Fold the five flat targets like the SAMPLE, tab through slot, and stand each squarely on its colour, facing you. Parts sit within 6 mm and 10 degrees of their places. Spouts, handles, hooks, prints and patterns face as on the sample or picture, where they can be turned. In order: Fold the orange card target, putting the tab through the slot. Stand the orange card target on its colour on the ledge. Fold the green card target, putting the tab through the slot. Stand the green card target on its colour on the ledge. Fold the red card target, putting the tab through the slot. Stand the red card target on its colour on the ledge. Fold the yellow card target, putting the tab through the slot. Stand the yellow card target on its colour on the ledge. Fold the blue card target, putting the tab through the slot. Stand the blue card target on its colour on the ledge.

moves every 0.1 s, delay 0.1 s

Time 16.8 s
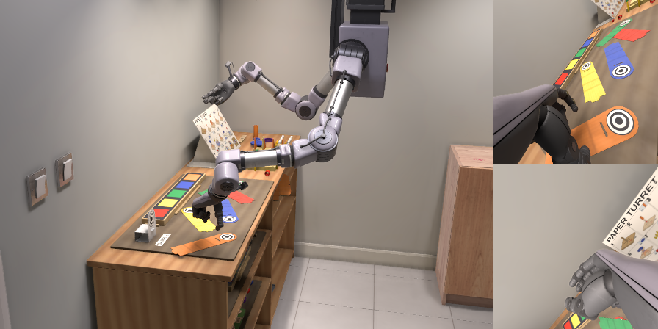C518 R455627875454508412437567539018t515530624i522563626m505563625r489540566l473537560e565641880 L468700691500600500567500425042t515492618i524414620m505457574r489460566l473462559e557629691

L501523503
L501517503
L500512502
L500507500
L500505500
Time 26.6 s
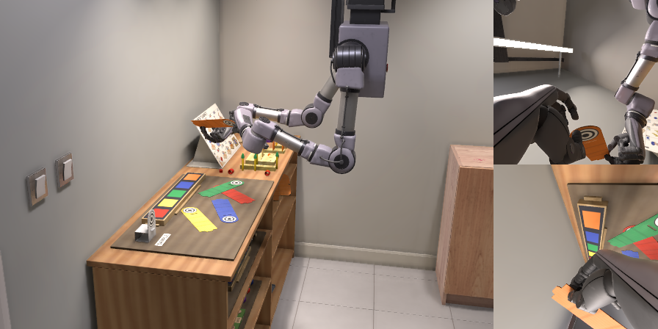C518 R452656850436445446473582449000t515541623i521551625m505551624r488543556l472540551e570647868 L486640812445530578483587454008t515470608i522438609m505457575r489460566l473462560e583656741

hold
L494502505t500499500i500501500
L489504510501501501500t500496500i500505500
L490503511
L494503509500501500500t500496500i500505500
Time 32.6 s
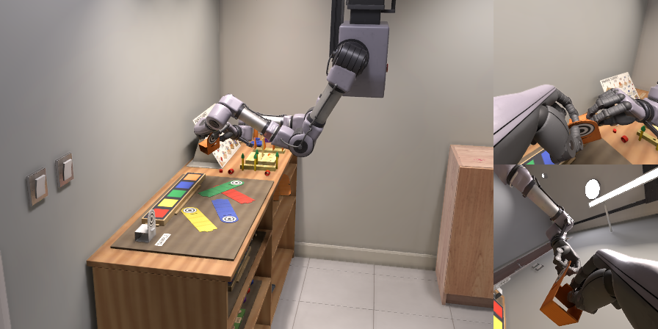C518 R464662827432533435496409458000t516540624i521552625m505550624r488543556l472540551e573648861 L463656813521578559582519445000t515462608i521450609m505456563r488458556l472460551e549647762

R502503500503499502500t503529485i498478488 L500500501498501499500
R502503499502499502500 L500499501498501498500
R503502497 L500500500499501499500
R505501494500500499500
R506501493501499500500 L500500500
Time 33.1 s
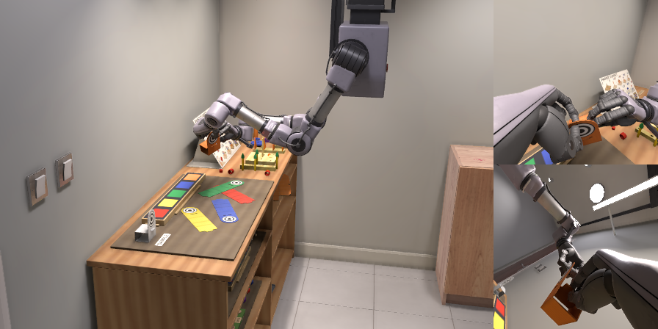C518 R465663826432533435500411455000t515540624i521552625m505550624r488543556l472540551e573649861 L463656813523579557581516444000t515462608i521450609m505455563r488458556l472460551e548646763

R505500493503499503500 L499499501498501499500
R503499496
R501499498501499501500m500493497
R501500499 L501500501500500499500
L500500501
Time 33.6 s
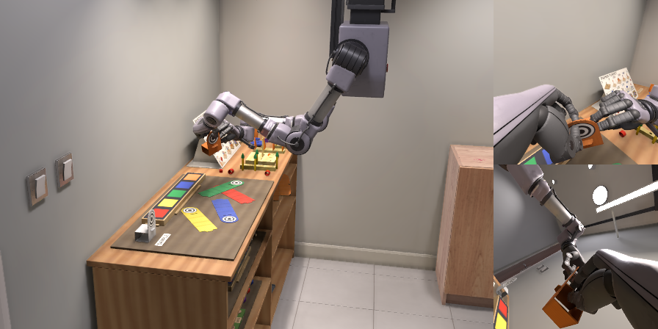C518 R467663824432533435502412452000t515540624i521551625m505549624r488543556l472540551e575650860 L463656813525580555581514443000t515462608i521450609m505455563r488458556l472460551e546645764

hold
Rt503523490i499483492m500496498
Rt501508497i500494497m500499499
Rt500499500i500501500m500501500
hold
Ri500501500m500501500
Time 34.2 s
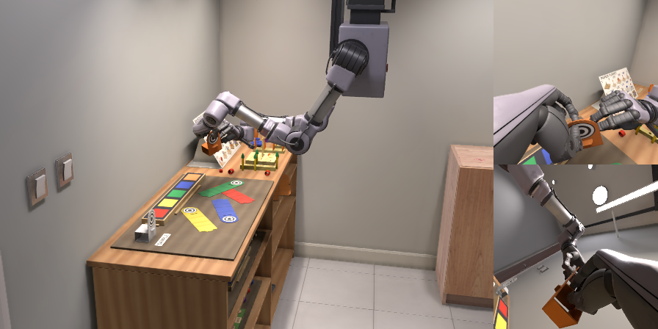C518 R467663824432533435502412452000t516538624i521552625m505550624r488543556l472540551e575650860 L463655813525580555581514443000t515462608i521450609m505455563r488458556l472460551e546645764

Rt500500499i500501500m500501500
Rt500498500i500503500m500503500
Rt500494499i501509500m500509500r500499503l500499502
Rt500491500i501510500m500511501r500498506l500498505
Rt500494500m500509501r500497507l501498506
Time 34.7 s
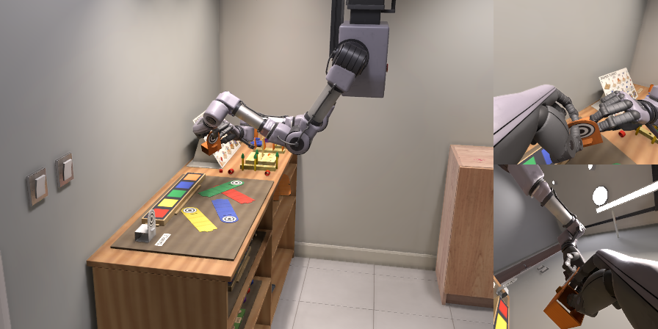C518 R467663824432533435502412452005t515535624i521556625m505554624r488542556l472540551e575649859 L463655813525580555581514443000t515462608i521450609m505455563r488458556l472460551e546645764

Rt500498501i500505501r500499506l500499505
Ri500504500m500502500r500500504l500500504
R501500500i500503500r500500503
R503498503
R506497506
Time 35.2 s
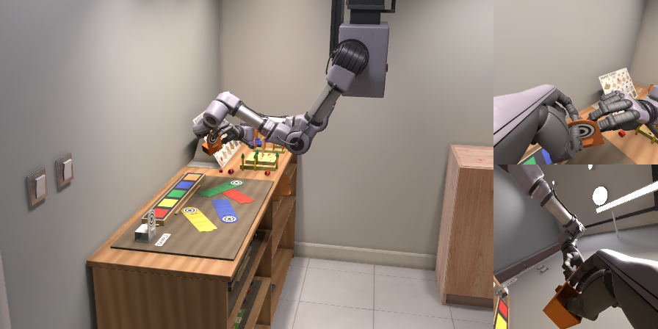C518 R467663824432533435502412452019t515530624i522564625m505563625r489540565l473538559e575650859 L463655813525580555581514443000t515462608i521450610m505455563r488458556l472460551e546645764

R510496509
R512494511i500499500
R510495510i500498500
R506497506
R503498502
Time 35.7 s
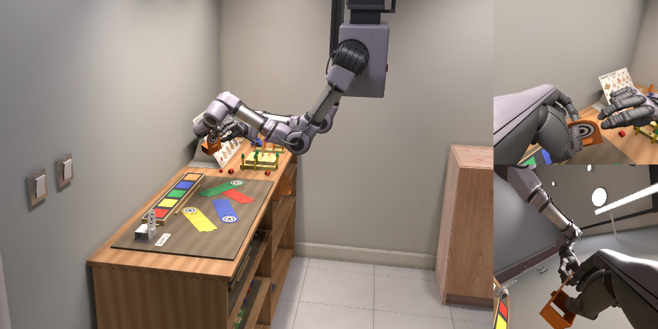C518 R472661829432534435502412452019t515530624i522565625m505563625r489540566l473538559e580652862 L463656813525580555581514443000t515462608i521450610m505455563r488458556l472460551e546645764

hold
hold
hold
B500496500
B500487500
Li499517485r500499500l500499499 B500473500
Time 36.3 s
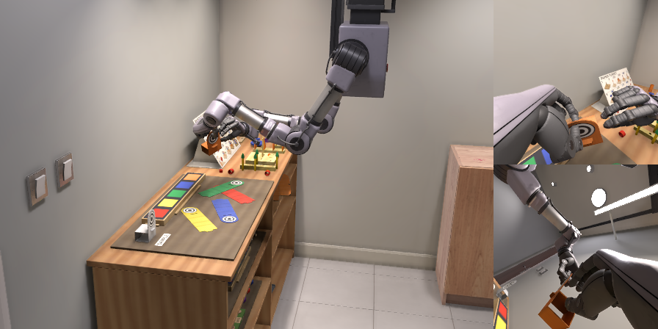C518 R473660830432533435502412453018t515530624i522563625m505563625r489540566l473538559e581652863 L463655813525580555581514443000t515462608i521450610m505455563r488458556l472460551e546645764

B500460500
B500450500
B500444500
B500440500
B500439501
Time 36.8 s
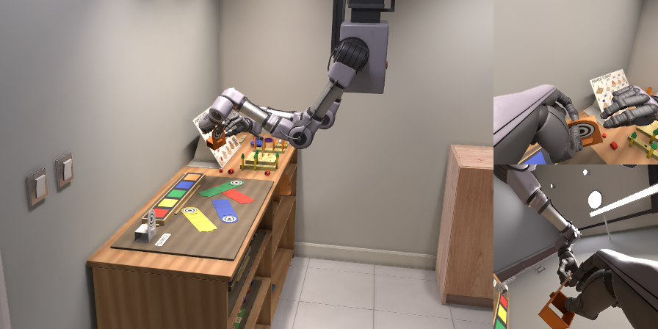C518 R478660852432533435502412452018t515530624i522563625m505563625r489540566l473538559e586652885 L468656835525580555581514443000t515462608i521450609m505455563r488457556l472459550e551645786

B499443501
B499451500
B500462500
B500474500
B500487500
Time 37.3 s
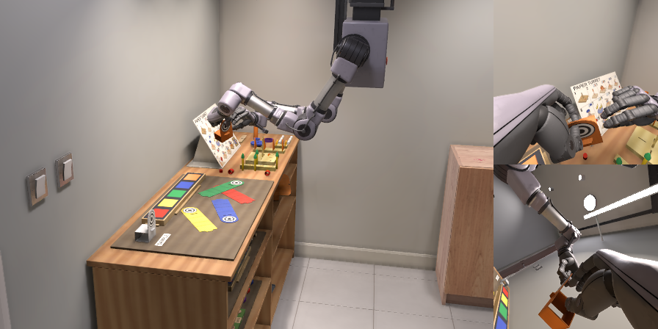C518 R484660880432533435502412452018t515530624i522563625m505563625r489540566l473538559e592652913 L474656864525580555581514443000t515462608i521450609m505455563r488457556l472459550e557645814

hold
hold
hold
hold
hold
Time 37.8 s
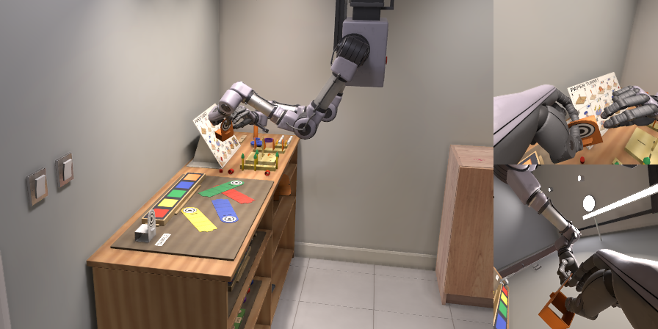C518 R484660883432533435502412452018t515530624i522563625m505563625r489540566l473538559e593652916 L474655866525580555581514443000t515462608i521450609m505455563r488457556l472459550e558645817

hold
R506497509498498492500 L497503497499498499500
R511493518496495482500 L493507494497495499500
R510491521493493471500 L489511492496492498500
R505491518491493464500 L486514489495490498500
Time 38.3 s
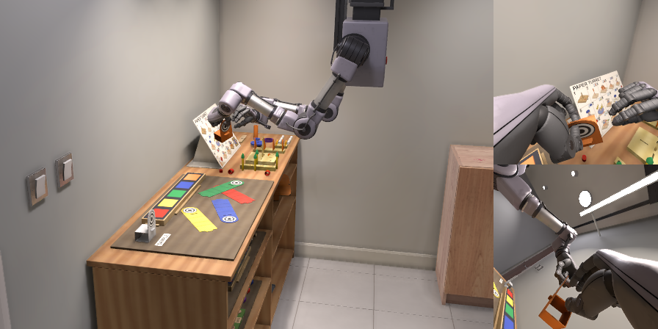C518 R487659887439540431492411455018t515530624i522563625m505563625r489540566l473538559e595652919 L473657865524581554583512446000t515462608i521450609m505455563r488457556l472459550e558645817

R500490517489496460500 L482517484493487498500
R498489517489499459500 L480519482491486498500
R495488517489502459500 L480520481491485498500
R492486518489505460500 L480519479491485499500
R490484520487508460500 L479519478490486500500
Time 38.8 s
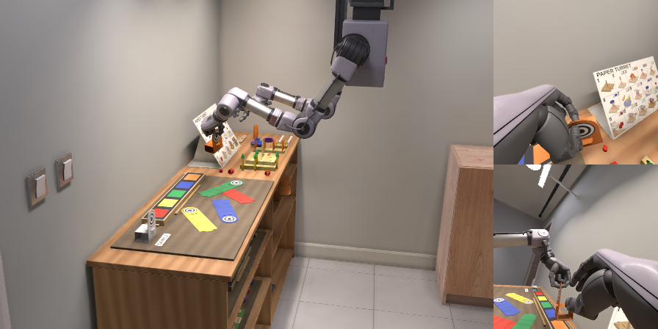C518 R489654896480555419434431469018t515530624i522563625m505563625r489540566l473538559e591650926 L463667856516586548594502466000t515462608i521450609m505455563r488457556l472459550e557645817

R488483520487511462500 L480518479490487500500
R486482521486514463500 L480519479490487501500
R484482521486517465500 L479518480491488502500
R483482523485519466500 L481516483492490502500
R481480525483521467500 L482514486493492502500
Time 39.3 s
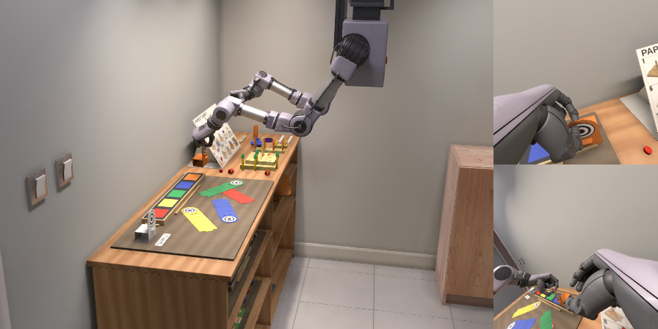C518 R483644907497540408400490499018t515530624i522563625m505563625r489540566l473538559e585647930 L451677844505593535599498490000t515462608i521450609m505455563r488457556l472459550e553643817

R481478527482524469500 L485512492495495502500
R482479527482525472500 L489509496497497501500
R484481526482524476500 L494506498
R486484523485520482500 L497503500
R489486518488517486500 L499502500
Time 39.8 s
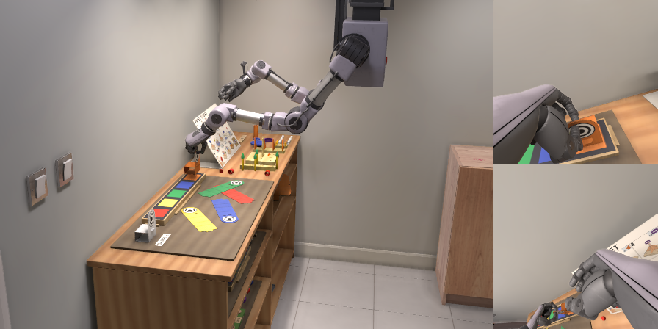C518 R472632922471517406419549533018t515530624i522563625m505563625r489540566l473538559e580643933 L444683839500596528600500499000t515462608i521450609m505455563r488457556l472459550e549640818

R493491513491513490500
R496494508494508494500
R498497504497504497500
R499499502
R499500500
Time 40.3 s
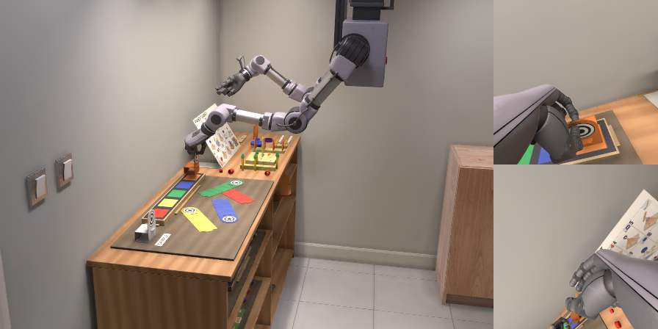C518 R467627929454509412437567540018t515530624i522563625m505563625r489540566l473538559e577641934 L444684839500596528600500499000t515462608i521450609m505455563r488457556l472459550e549640818

hold
hold
hold
hold
L500504500
L501509500
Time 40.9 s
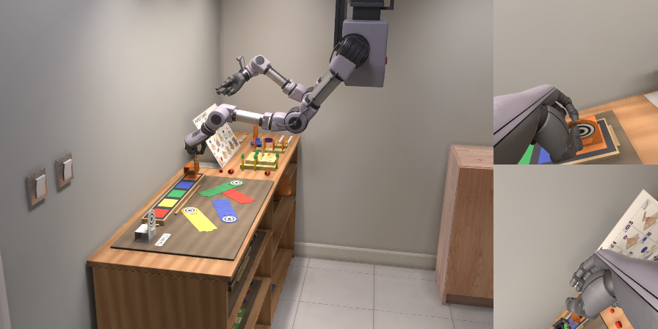C518 R467627929454509412437567540018t515530624i522563625m505563625r489540566l473538559e577641934 L444684839500596528600500499000t515462608i521450609m505455563r488457556l472459550e549640818

L501511499
L501510499
L500508500
L500505500
L500502500
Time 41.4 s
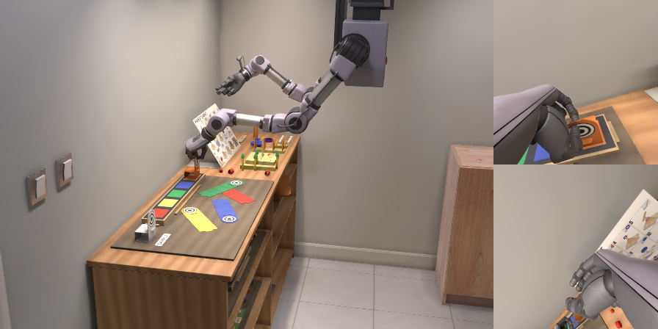C518 R467627929454509412437567540018t515530624i522563625m505563625r489540566l473538559e577641934 L444689839500596528600500499000t515462608i521450609m505455563r488457556l472459550e549640818

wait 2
Lt502491496i499510493
Lt500501500i500501500
Li500499500
Lt500501500
Lt500501500i500498500
Lt500501500
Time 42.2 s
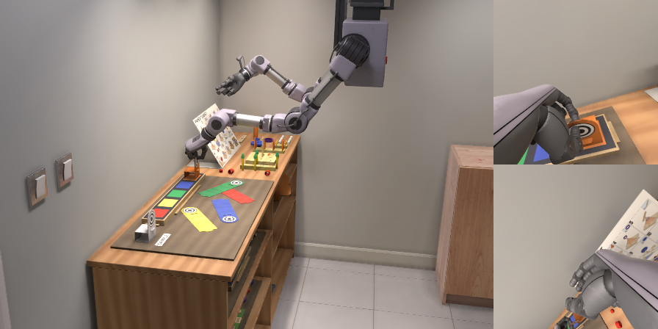C518 R467627929454509412437567540018t515530624i522563625m505563625r489540566l473538559e577641934 L444689839500596528600500499000t515463608i521449610m505455563r488457556l472459550e549640818

Lt500505500i500495500m500500501
Lt500507500i501491500m500501505r500502504l500501504
Lt501505500m500501506r500503506
Lt500502500m500500507r500503507l501503506
Lt500499500i500499500m500500506r500501506l501502505
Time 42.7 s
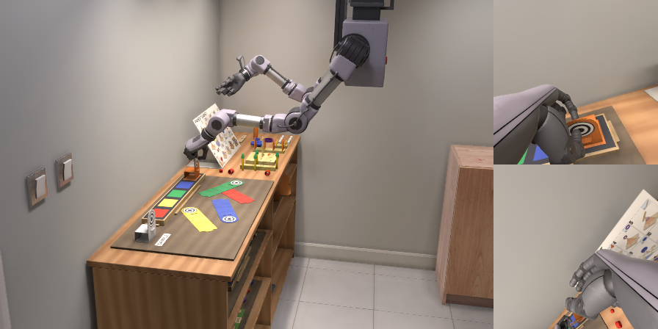C518 R467627929454509412437567540018t515530624i522563625m505563625r489540566l473538559e577641934 L444689839500596528600500499006t515469608i522440609m505457568r489460561l472460554e549640818

Lt500498500m500500505
L500496500l500500503
L499490499m500500503r500500501
L499486499
L499486499m500500501
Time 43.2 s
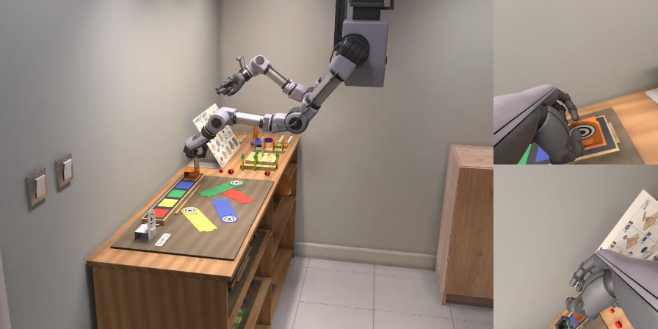C518 R467627929454509412437567540018t515530624i522563625m505563625r489540566l473538559e577641934 L444686839500596528600500499004t515468608i522440609m505457574r489460565l473462559e549640817

L500490499
hold
L500499500
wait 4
L499500499
hold
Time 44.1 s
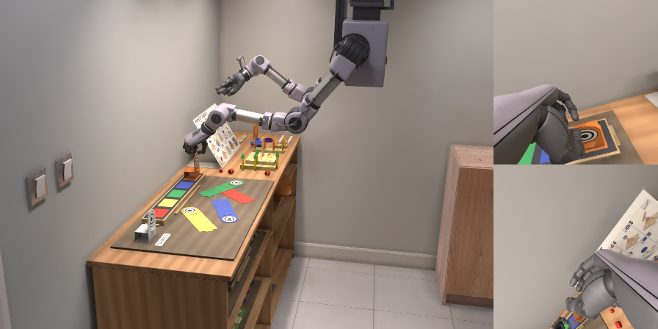C518 R467627929454509412437567540018t515530624i522563625m505563625r489540566l473538559e577641934 L444683839500596528600500499004t515467608i522440609m505457575r489460566l473462560e549640817

hold
hold
L503492500t500502500i500498500
L507484499500501501500t500505500i500494500
L518486496498503501500t500509501i501491500
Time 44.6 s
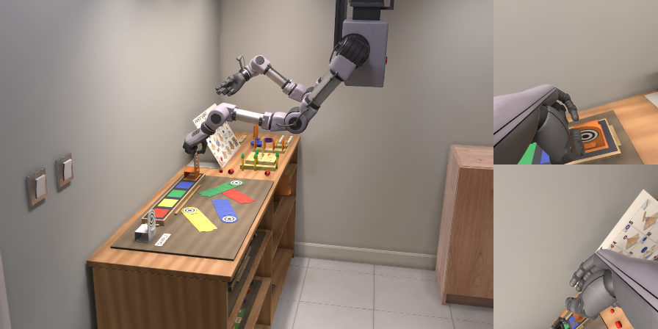C518 R467627929454509412437567540018t515530624i522563625m505563625r489540566l473538559e577641934 L444681838500596528600500499004t515468608i522440609m505457575r489460566l473462560e549640817

L529494493496507500500t500511500i501489500
L538512490493514501500t500511500i501489500
L541528488490521502500t500511503i501489503
L541537487489524502500t500510507i501489508
L539538487489524503500t500510510i500492509
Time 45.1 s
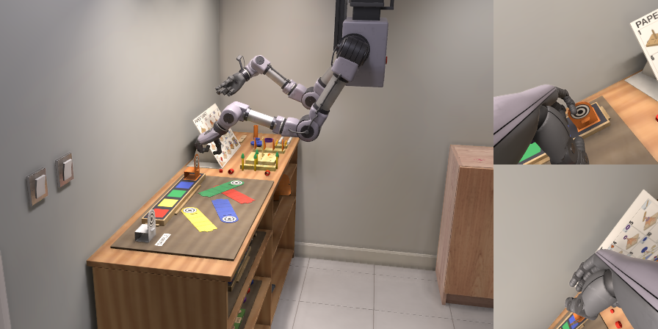C518 R467627929454509412437567540018t515530624i522563625m505563625r489540566l473538559e577641934 L460684834502598517598502478026t515482609i524424610m505457575r489460566l473462560e563648814

L535537489490521503500
L527533492493517503500i500497504
L517527495496511502500t500502502i500498502
L510522496498506501500t500501501
R500500500 L505514498499503500500
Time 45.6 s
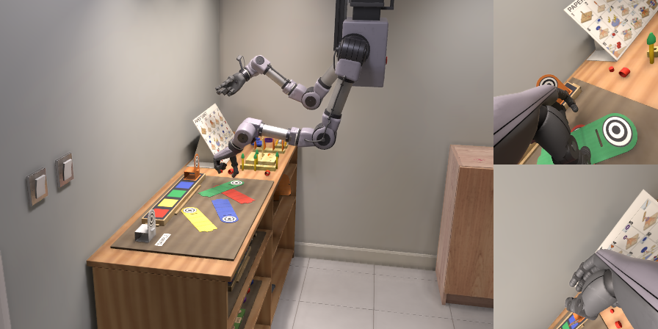C518 R467627929454509412437567540018t515530624i522563625m505563625r489540566l473538559e577641934 L477702828500600501584501446041t515492619i524415620m505457575r489460566l473462560e576654808

L502508499499501500500
hold
hold
hold
L502506501
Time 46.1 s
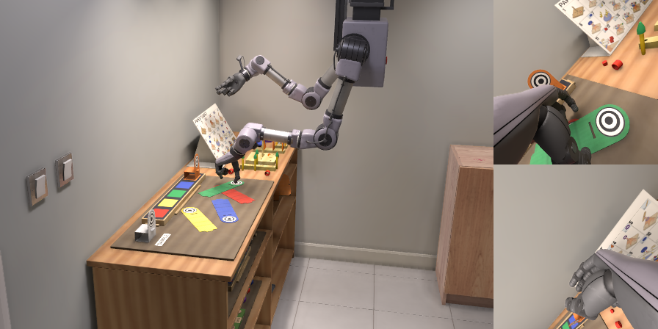C518 R467627929454509412437567540018t515530624i522563625m505563625r489540566l473538559e577641934 L478706827499600500582500443042t515493619i524414621m505457575r489460566l473462560e577654808

L503512502501500499500
L503514501
L501510500
L501507500
L501505500
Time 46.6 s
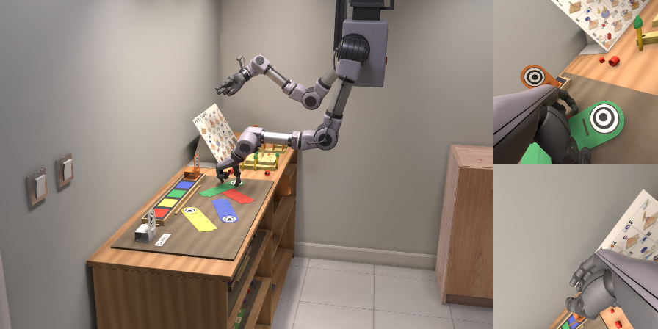C518 R467627929454509412437567540018t515530624i522563625m505563625r489540566l473538559e577641934 L479711828500600500582500443042t515493619i524414621m505457575r489460566l473462560e577654808

hold
L500502500
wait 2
L500504500t500496495i500503495
L500506500t500495493i500505493
L501507500t500494493i500505493
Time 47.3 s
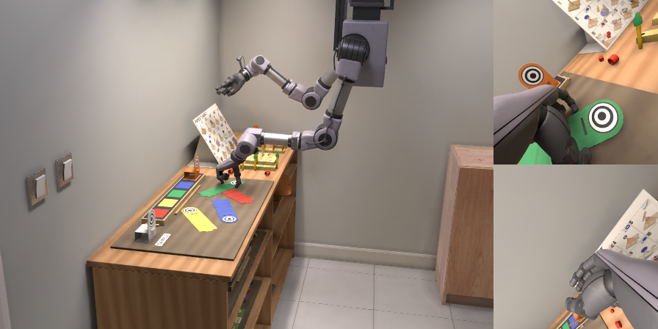C518 R467627929454509412437567540018t515530624i522563625m505563625r489540566l473538559e577641934 L479713828501600500582500443042t516493619i524415620m505457575r489460566l473462560e577654808

L500504500500499501500t500496498i500501500
L500503500t500495502i500505502m500500498r500500499l500500499
L501503500500500500500t500492499i499508498m500500497r500499498l500500498
Li499509497m500500497r500500497l500500497
Lt500490498m500500497r500500497
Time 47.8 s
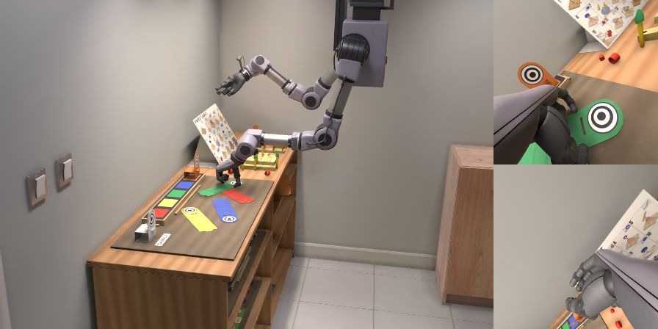C518 R467627929454509412437567540018t515530624i522563625m505563625r489540566l473538559e577641934 L479713828500600501583501444036t515489614i524419615m505457573r489460565l473462559e577654808

L501503500i499510498m500500497r500500497l500500498
L501500501t500490499i499512498m500500497r500500497l500500498
L500495501t501489498i499512497m500500497l500500498
L498487501500501500500t502488498i499513497m500500497r500499498l500500498
L497479502
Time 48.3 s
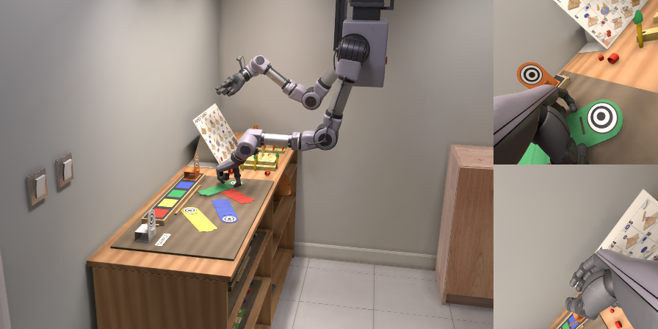C518 R467627929454509412437567540018t515530624i522563625m505563625r489540566l473538559e577641934 L479713828500600500583500444036t514489613i524419614m505456568r489460560l473462555e577654808

L496470504501502500500t502486497i499514496m500500497r500499498l500499498
R499501500 L497462506501504500500
R494503496499500498500 L497453508501506501500t502485497i499515496m500499498r500499498l500499498
R489507492499500495500 L498447512501509502500
R483510486498500492500 L499447516500514503500
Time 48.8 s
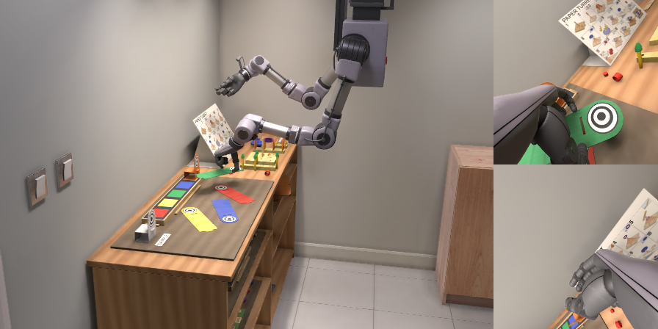C518 R466628928454509412438568539018t515530624i522563625m505563625r489540566l473538559e576640933 L478695831499600502579502439036t515488613i524419614m505456565r488458558l473461553e576653810

R479513480498500490500 L500448521501520504500m500499499r500499499l500499499
R476514471498499489500 L498454529502527507500
R476514464498498487500 L496460535502533510500
R478513459499497487500 L493467542503536513500
R481511457500496488500 L491473545505537515500
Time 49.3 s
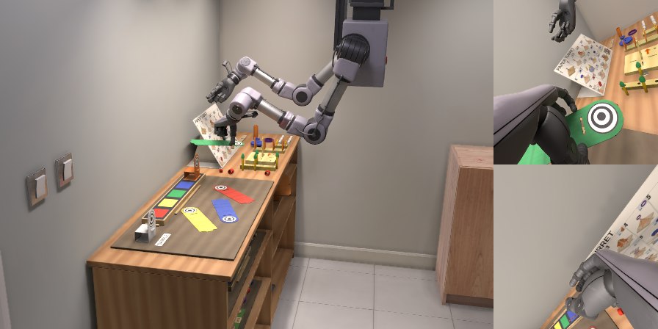C518 R455635915458514410451580535018t515530624i522563625m505563625r489540566l473538559e562633921 L476668844488599505546510412037t515488613i524419614m505455563r488457556l472460551e566649816

R487508460500497491500 L491480542506533515500
R490506465501497493500 L492485537507528515500
R493505473501498495500 L494490529507521512500
R495503481501499498500 L495493521506514508500
R497502489 L497496513504508505500
